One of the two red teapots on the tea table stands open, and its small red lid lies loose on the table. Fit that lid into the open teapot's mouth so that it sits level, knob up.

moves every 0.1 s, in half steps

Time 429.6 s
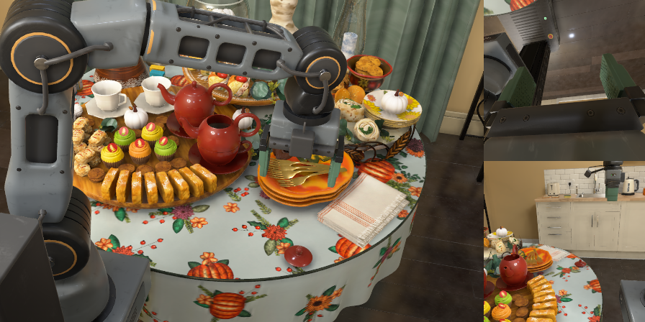C538 R531630415499600500598501482094e449569398

R500500500500500500492
R503508510
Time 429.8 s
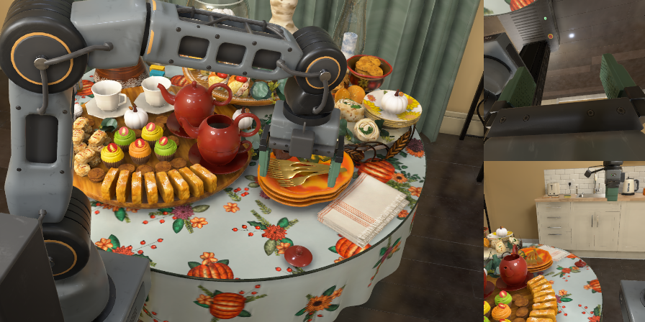C538 R531630416500600500598500482094e449569398

R508522521500500500484
R513542539
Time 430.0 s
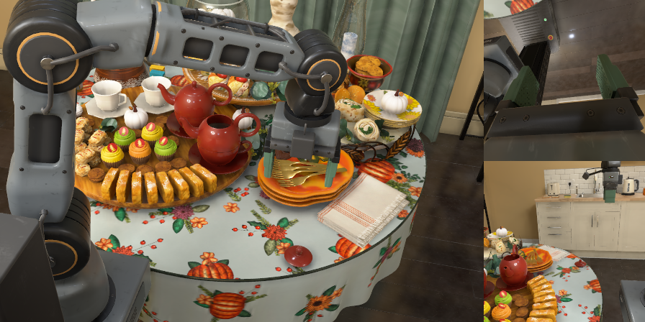C538 R532632417499600500598501482084e450570399

R518562551500500500486
R521576559
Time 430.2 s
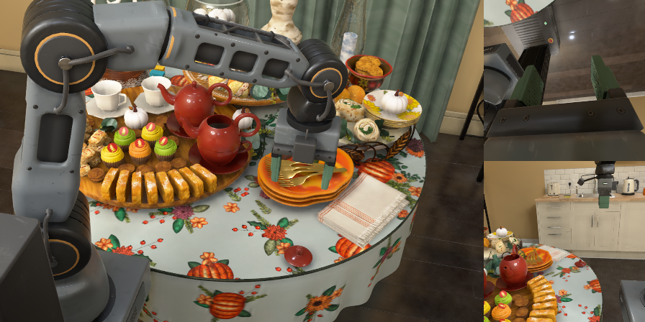C538 R534638422499600500598501482070e454570400

R521584560500500500492
R519588557
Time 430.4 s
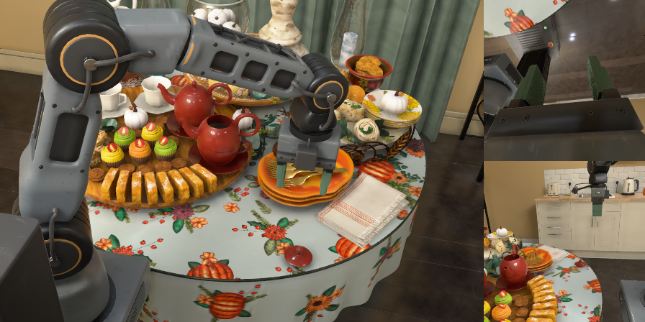C538 R536649430499600500598501482062e459572403

R518592553502500498492
R518594551
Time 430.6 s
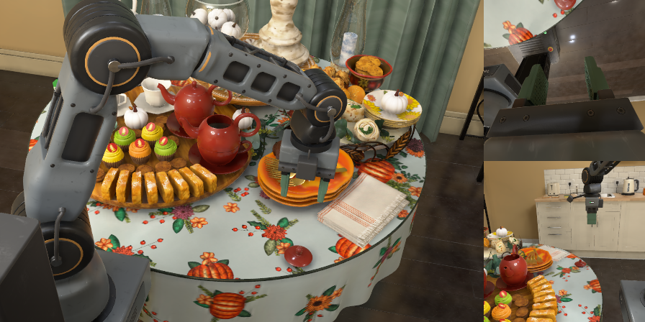C538 R538657434499600500598501482054e464574406

R516594547502500500492
R516598543500500500500
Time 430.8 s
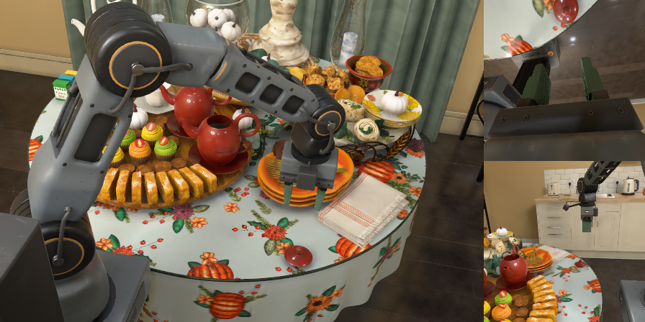C538 R539669440499600500598501482046e470577409

R515598537500500500497
R510592529
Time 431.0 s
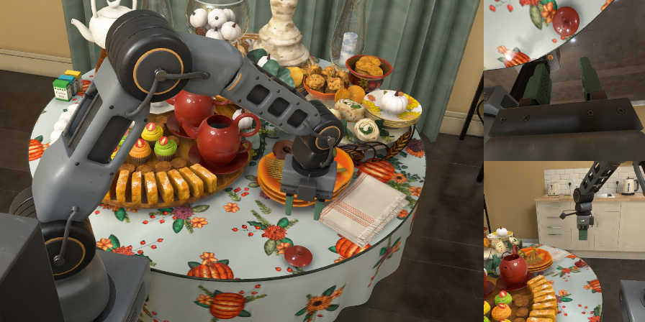C538 R541679444499600500598501482043e476581413

R508582521
R505568512
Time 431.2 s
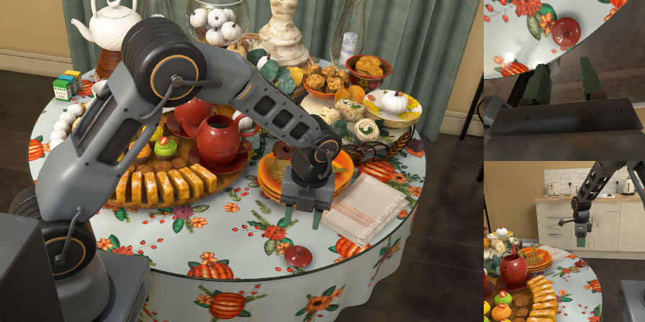C538 R541687446499600500598501482043e480584416

R502552506
R500532502
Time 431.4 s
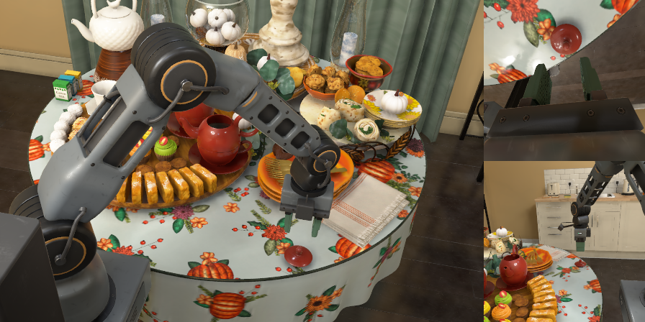C538 R542691446499600500598501482043e483587418

hold
hold
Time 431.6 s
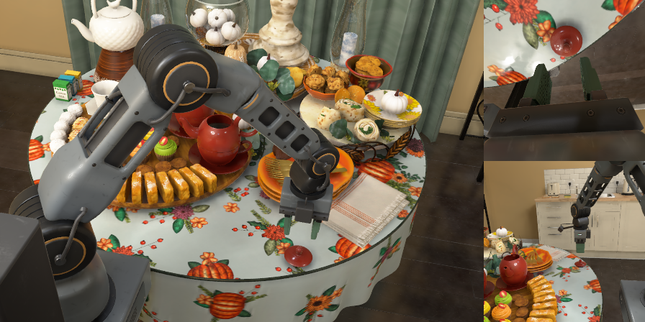C538 R542693446499600500598501482043e484587418

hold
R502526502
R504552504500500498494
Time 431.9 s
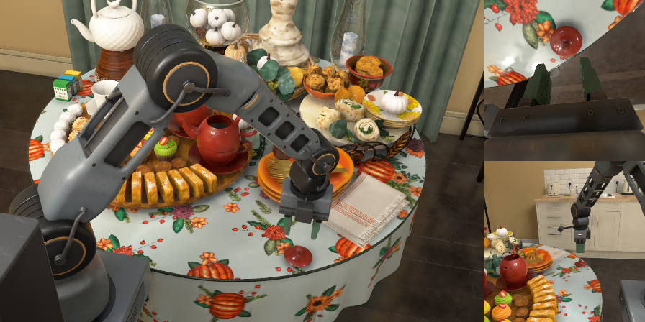C538 R542695446500600500598500482043e485588418

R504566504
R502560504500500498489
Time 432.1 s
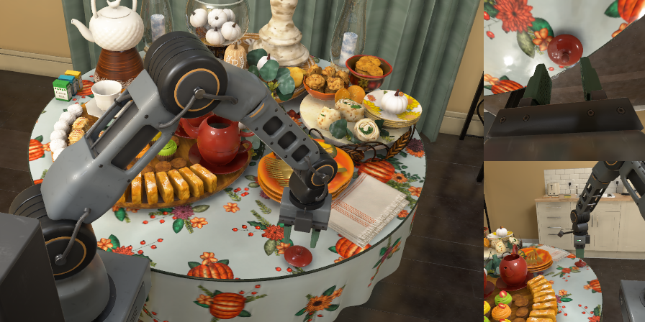C538 R542702447500600500598500482043e488591420

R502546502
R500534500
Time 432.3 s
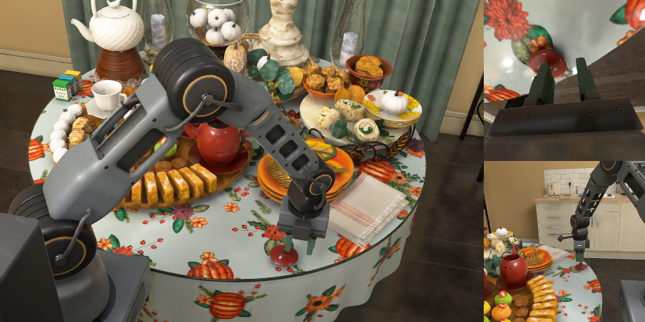C538 R542706447500600500598500482033e490594421

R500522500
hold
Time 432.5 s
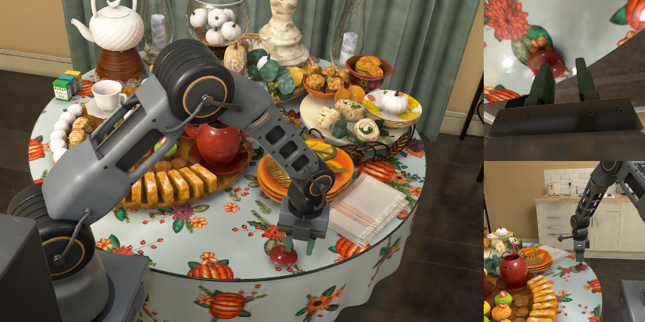C538 R542706447500600500598500482032e490594421

hold
R490490499502500498505
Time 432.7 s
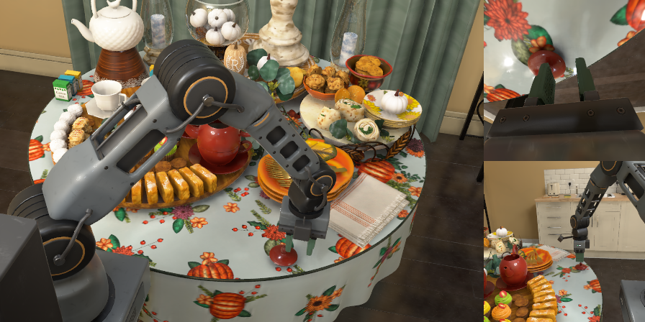C538 R542706447499600500598501482032e490594421

R478462500500500498510
R466456501
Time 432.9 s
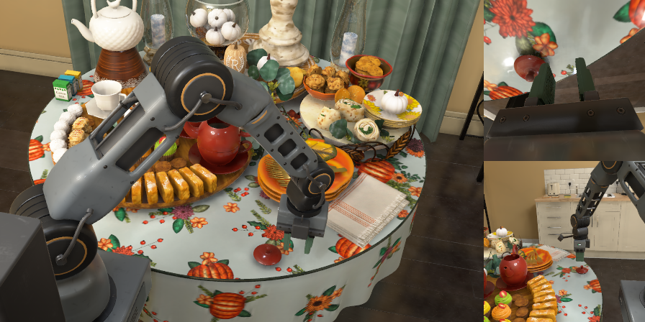C538 R540703447499600500598501482032e488592420

R458476501
R474498500
